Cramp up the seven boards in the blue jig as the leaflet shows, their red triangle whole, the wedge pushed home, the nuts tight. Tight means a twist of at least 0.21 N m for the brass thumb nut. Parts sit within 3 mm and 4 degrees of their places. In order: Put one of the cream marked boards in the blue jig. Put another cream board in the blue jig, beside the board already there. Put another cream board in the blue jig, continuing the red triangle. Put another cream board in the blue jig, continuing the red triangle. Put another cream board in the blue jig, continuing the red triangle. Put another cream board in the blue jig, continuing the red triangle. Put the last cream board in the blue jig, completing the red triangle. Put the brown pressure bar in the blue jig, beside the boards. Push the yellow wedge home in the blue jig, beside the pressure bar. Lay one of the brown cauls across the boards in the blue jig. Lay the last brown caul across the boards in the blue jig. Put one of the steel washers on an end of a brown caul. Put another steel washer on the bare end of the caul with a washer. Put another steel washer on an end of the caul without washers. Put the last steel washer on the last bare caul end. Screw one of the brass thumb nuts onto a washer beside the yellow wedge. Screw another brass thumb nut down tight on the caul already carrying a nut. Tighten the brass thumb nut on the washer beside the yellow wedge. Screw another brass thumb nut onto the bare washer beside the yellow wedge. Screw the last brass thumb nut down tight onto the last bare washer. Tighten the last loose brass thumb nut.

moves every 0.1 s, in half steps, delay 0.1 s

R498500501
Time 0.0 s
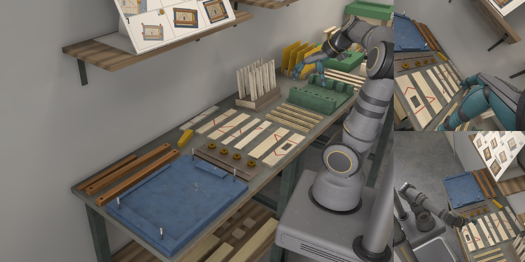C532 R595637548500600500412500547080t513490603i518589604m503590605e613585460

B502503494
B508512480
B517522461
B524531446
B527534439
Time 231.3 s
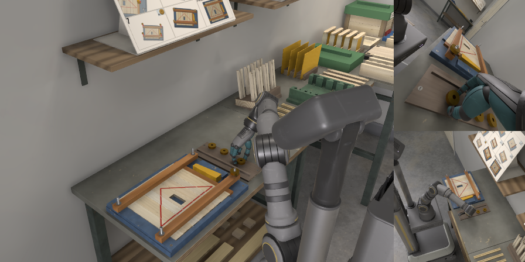C532 R536697517501600500412501452014t513520604i513557606m505536562e548644455

Rt500504500i500498500
Rt500502500i500496499
Rt501507498i501491497m500500499
Rt501510497i502487496m500500497
R500486500t501511497
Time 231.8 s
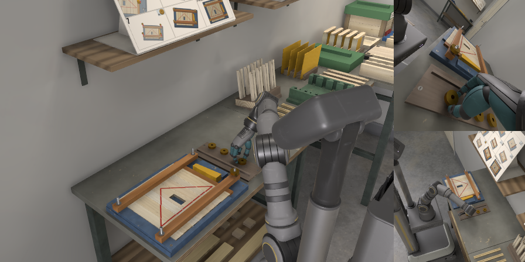C532 R537697517501600500412501452010t513522604i513553605m506536561e548644455

R500458500t501511497i502489497m500500497
R494426494i502491497m500500497
R489398486500498500500t500503500i500498500
R474390464500496500500t499493503i498507503m500500505
R460402440500492500500t499497503i499504503
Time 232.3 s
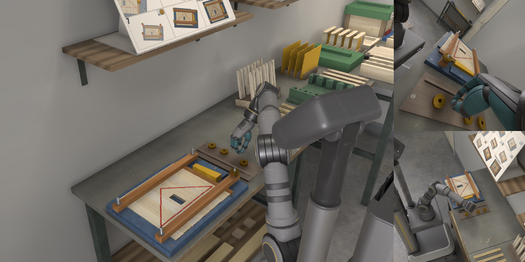C532 R535683515501600500413501451000t513531603i514545603m506536558e549642453

R463436445t499500502i499502502
R476468463t500504501i500497501
Rt500506500i500496500
Rt500506500i501495500
Rt500506498i501494498
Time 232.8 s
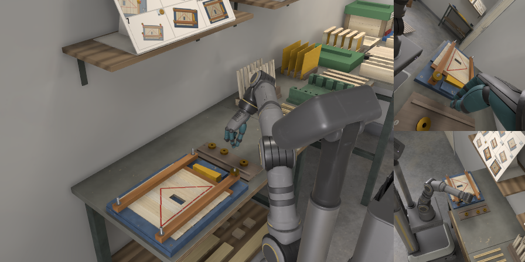C532 R530675508501600500414501449000t513533605i514545606m506536563e550640447

Rt501511496i502488496m500500498
R504504502500508500500t501506497i501494497
R509510507500518500500t500495499i499510501m500500499
R514516508500530500500t500483500i499517501m500500501
R518520510500540500500t500481500i498523501
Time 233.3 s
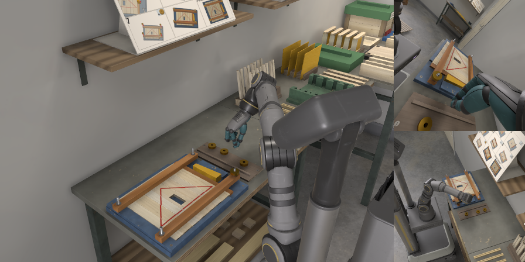C532 R531676508501600500412501453000t512531604i514544606m506536561e550639446

R519520512500548500500i499518499
R519522512500552500500t500493500i499510499
R518522510500552500500i500503499
R518522510500552500500
R518522510501552502500
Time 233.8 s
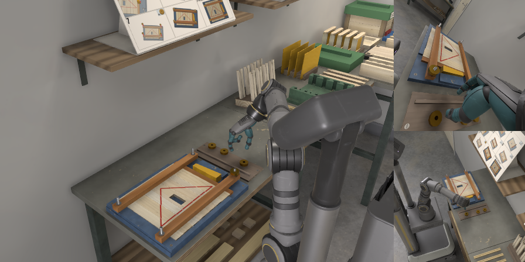C532 R535681511501600500401501488024t512513605i513564605m506536562e554637440

R516522511501552502500
R516522511501552502500
R515522510500550500500
R514522508500544500500
R511522507500538500500
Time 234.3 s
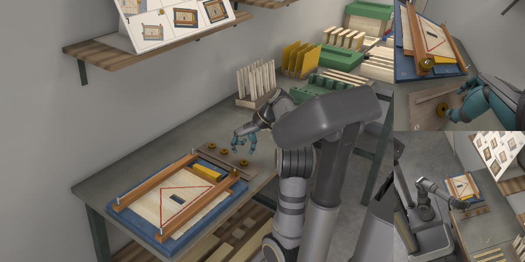C532 R538685512500600499402500520024t512513605i513564605m506536562e558635434

R509518507500530500500
R505516504502522499500
R504512502502514499500
R501508502
hold
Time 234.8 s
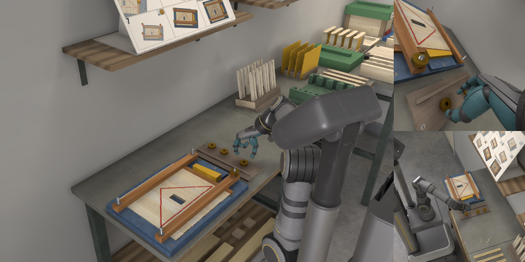C532 R540688513500600500407500537024t512513605i513564605m506536562e560635429

hold
hold
R501520497
R501540497500498500500
R502550496
R501546497
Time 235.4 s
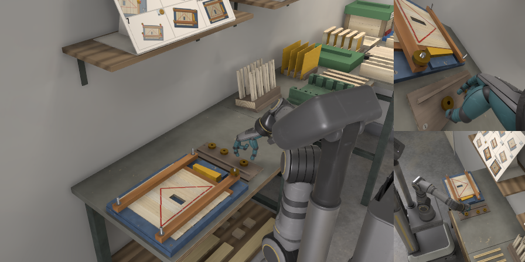C532 R540692513500600500407500537024t512513605i513564605m506536562e560635429

hold
R500516500
hold
hold
hold
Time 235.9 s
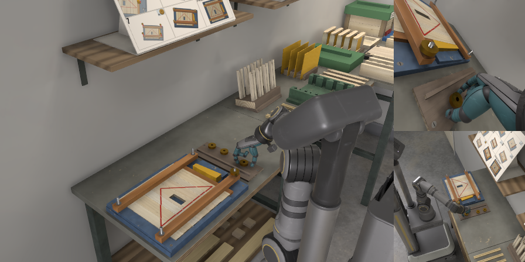C532 R540697513500600500407500537024t512513605i513564605m506536562e560635429

hold
R498498501t500506500i500495500
hold
Rt500506500i500495500
Rt500505500i500495500
Rt500505500i500495500
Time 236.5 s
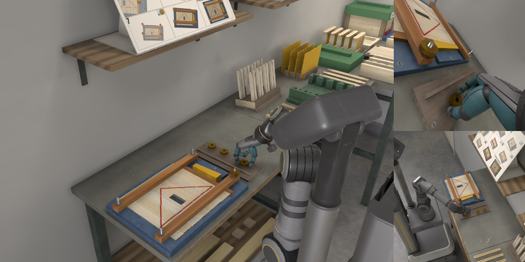C532 R540697513500600500407500537015t512520605i513559605m506536562e560635429

Rt501500500i500499500
Rt501507498i501493498m500500499
Rt501515496i502485496m500500497
Rt502521493i503481493
Ri503481494m500500497
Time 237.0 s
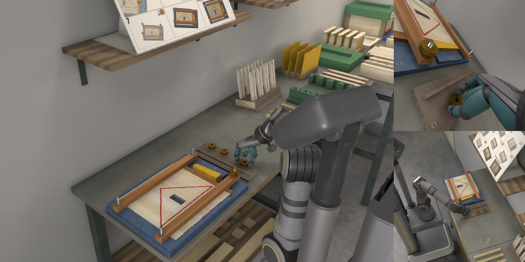C532 R540697513500600500407500537012t513522604i513557605m506536560e560635429

R498484501i503481494m500500497
R498456501t501520494
R494420494500496500500t501519494m500500497
R487392482500490500500
R469388460498480501500
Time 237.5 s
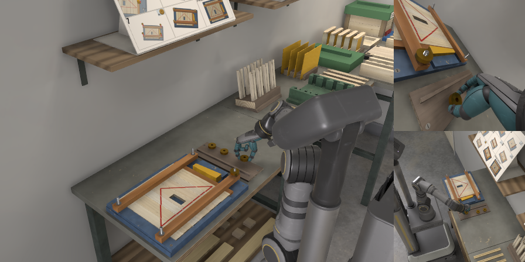C532 R539689512500600500407500536012t512523604i514557605m506537556e561635428

R452402435498468501500t502519494i502480493m500500498
R434432414497458499500
R427462402500452500500
R423484399500450500500m500501499
R424494401500448500500
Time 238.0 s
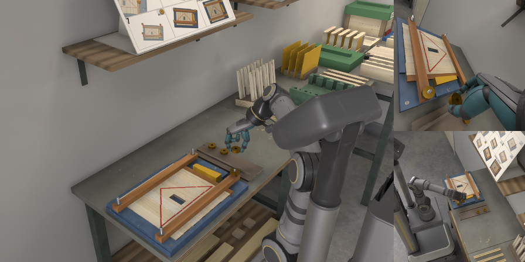C532 R529674498500600500401500513012t512522604i513557605m506537554e564635422

R425498403498448501500
R429500405498448501500
R430502407498448501500
R431502408500448500500
R431500408499448498500
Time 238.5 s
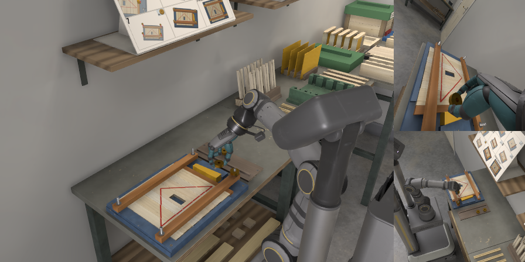C532 R513673477500600501403500474012t512522604i513557605m506538553e569636416

R431500408497448499500
R432498410498448501500
R432500410498448501500
R432500410498450501500
R428500408498450501500
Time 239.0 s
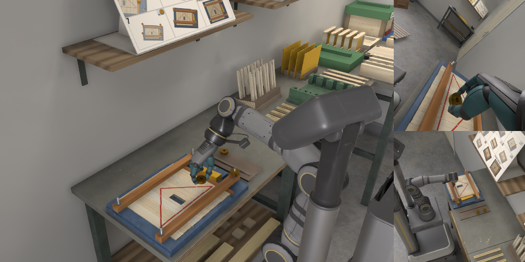C532 R501673460500600500417500445012t512522604i513557605m506538553e570636416

R427498406498450501500
R428498403500448500500
R427500402500450500500
R426504400500452500500
R430512407498456501500
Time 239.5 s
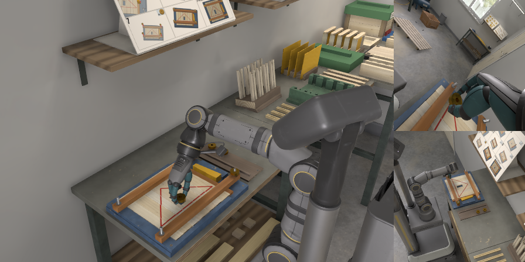C532 R487673441501600501441501420012t512522604i513557605m506538553e565635420

R437520419498462501500
R454528439498470501500
R470532462498480501500
R486530480498488501500
R494520494
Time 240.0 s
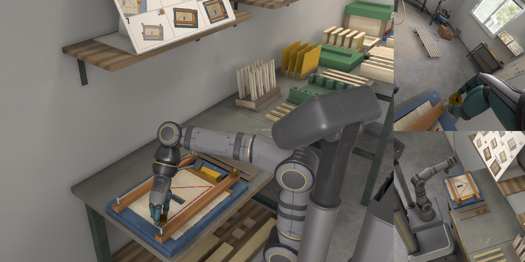C532 R477678427500600500461500408012t512522604i513557605m506538553e557635424

hold
hold
R501500502
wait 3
R499502503
R498506504
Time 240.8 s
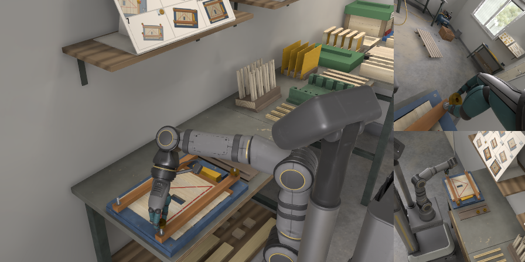C532 R476680426500600500462500408012t512522604i513557605m506538553e556635424

R498510504
R498510504
hold
hold
R500502500
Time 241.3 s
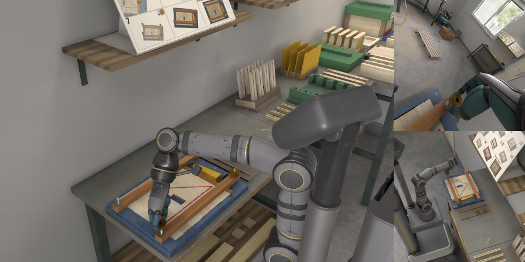C532 R476682427500600500462500408012t512522604i513557605m506538553e556635424

R501502502
R501504502
hold
R501504502
R501506502
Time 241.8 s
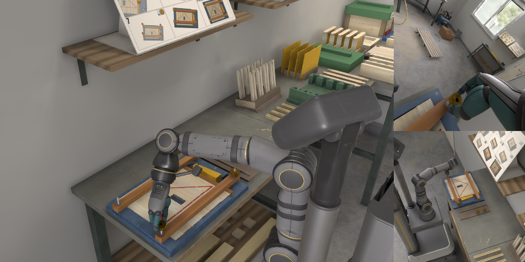C532 R476682427500600500462500408012t513522604i513557605m506538553e556635424

R501510502
R498512501
R498514501
R498514501
R501514502
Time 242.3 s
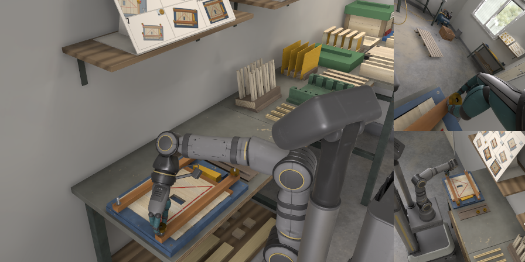C532 R476684427500600500462500408012t513522604i513557605m506538553e556635424

R501510502
hold
hold
R499502503500498500500t501516495i502484495
R499502503500496500500t501506499i501494499
R500502504500498500500t500499500i500501500
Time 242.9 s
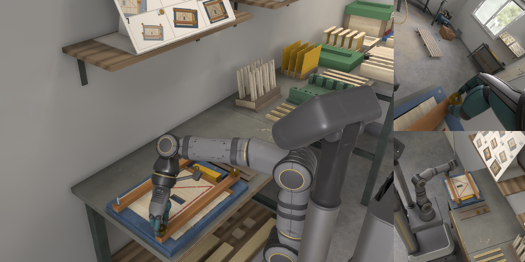C532 R476686427500600500462500407012t513522604i512557605m506538553e556635424

R500502507t500499500
R489500525500502500500t499498500i500501500
R482496544t499498500i500501500
R486496558t500494500i500503500m500500501
R503498559t500495500i500502500m500499505
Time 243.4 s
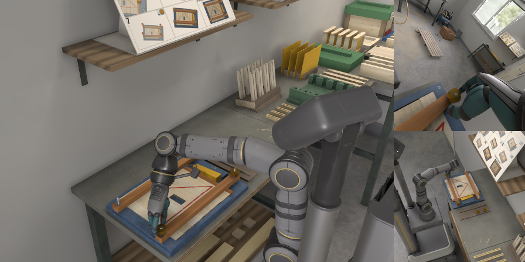C532 R474686430500600499463500407019t513519604i512564606m506538553e554635425

R529498545m500499506
R548498525m500499506
R555498498i502498499m500500505
R551500472i502498499
R531500454i502502500
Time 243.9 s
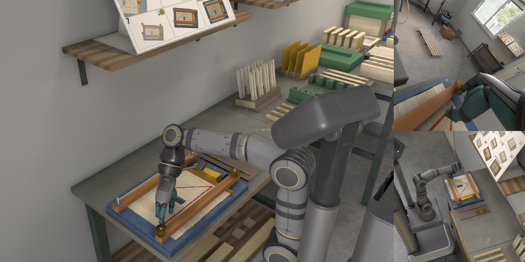C532 R480685437499600499462499408021t513515604i512561605m506536561e555635425

R503502447
R473502458i501506501
R452502475i500506501
R445500505i499506501
R449500528i499504501
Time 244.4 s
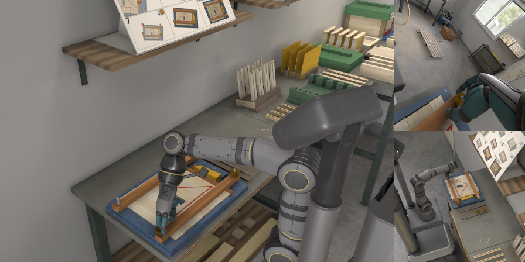C532 R479686429500600500463500407023t513515604i515566605m506536562e558635423

R470500548i499500500
R499500552i499498500
R527500542i498496499
R547500523i499495500
R555500498i500493500
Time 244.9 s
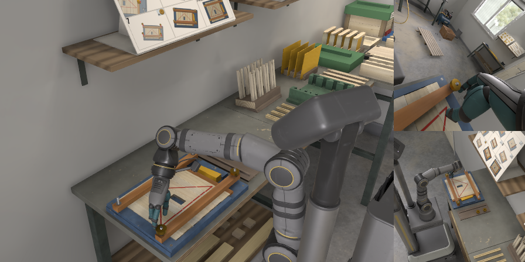C532 R476686437500600500462499407026t513515604i511570605m506536562e552635426

R552500471i502494500
R531500451
R503500447
R474500457i501505500
R452502475i500507501
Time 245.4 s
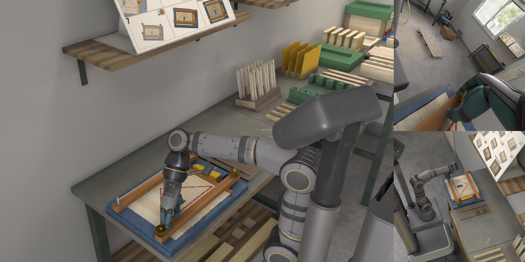C532 R482686430500600500462500407020t513515604i514558605m506536562e559635423

R444502503i499508501
R446502530i498508501
R470500548
R497500553i498498499
R526500540i499497499
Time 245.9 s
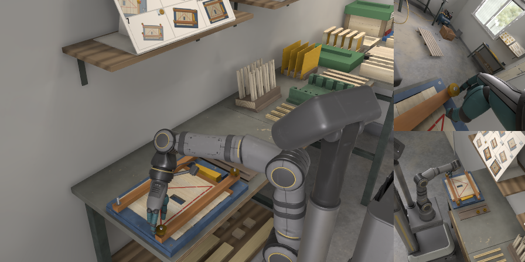C532 R474686434500600500462500407025t513515604i512570606m506536562e552635426

R547500523i500496500
R554500496i501495500
R552500471i502495500
R531500451
R503500447
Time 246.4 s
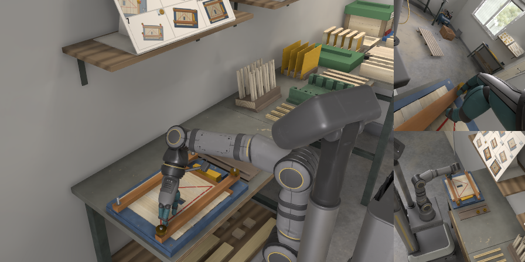C532 R483686434499600500462499408021t513515604i513560604m506536562e559635423

R473500458i500505501
R452500475i500506501
R444500503i499508501
R446502530
R470502548500502500500i498501500
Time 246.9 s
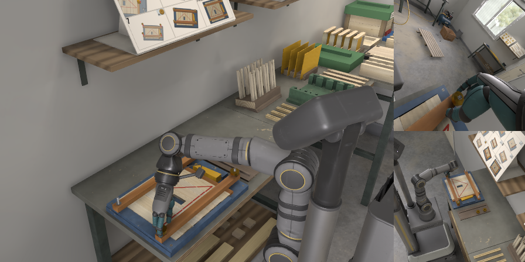C532 R476686430500600500463500407025t513515604i514570606m506536562e554635425

R497500553i498497500
R526500540i499497500
R546500522i500496500
R554500496i501496500
R552500471i502496500
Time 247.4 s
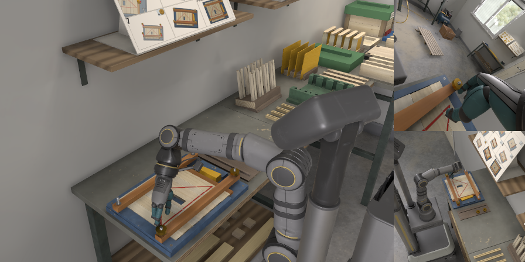C532 R479686438500600500461500408023t513515604i511563605m506536562e555635425

R530500452
R503500447i501503500
R473500458i501505500
R456500473i500506500
R457500486i499507500
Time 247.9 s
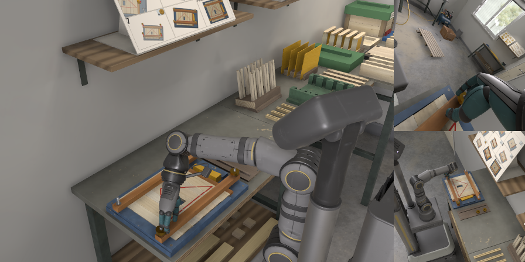C532 R481686430500600500462500407021t513515604i515560605m506536562e559635422

Ri499507500
Ri498502500
Ri498499500
Ri499496500
hold
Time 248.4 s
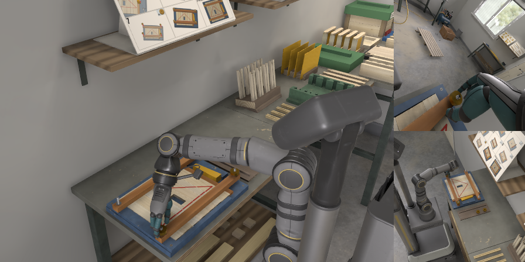C532 R477686429500600500462500407024t513515604i512566605m506536562e555635424

R492500510
R480500526
R478502541i500498500
R491500552i500497500
R515500549i501495500
R539500535i501496500
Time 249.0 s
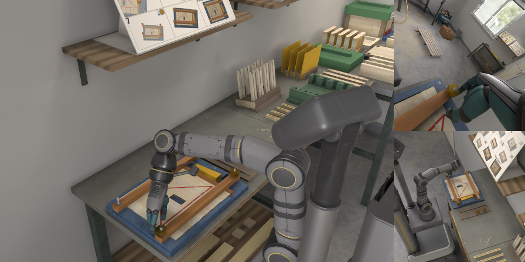C532 R474686433500600500462500407024t513515604i512566605m506536562e552635426

R553500510
R554500484
R540500462
R516500449
R487502452i500503501
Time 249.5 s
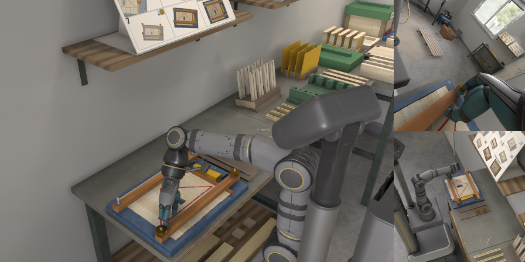C532 R482686435500600500462500408021t513515604i513560605m506536562e558635423

R462500467i500504501
R448502491i500506501
R443500518i499507500
R455502541
R481500553
